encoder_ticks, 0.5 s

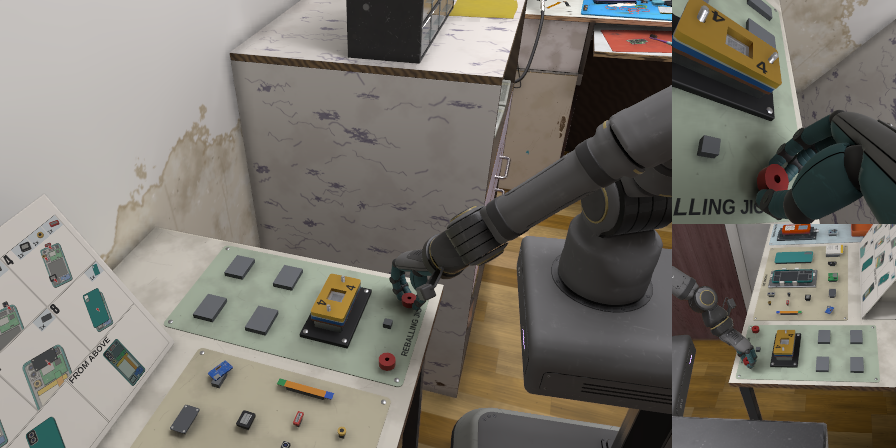R joints -112 30 -81 143 -15 23 90, 355 75 16, 0 0 -100, 74 -67 0, 18, tips 13 23 104, 18 55 105, 3 54 105. Torso joints 496. Base. Camera 309 728 660, 19 -78 -60, -98 -21 -4
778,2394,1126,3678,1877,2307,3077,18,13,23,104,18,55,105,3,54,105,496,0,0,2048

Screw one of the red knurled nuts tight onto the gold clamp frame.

699,2329,982,3603,1842,2418,3008,3,14,32,102,17,47,103,3,50,103,496,0,0,2048
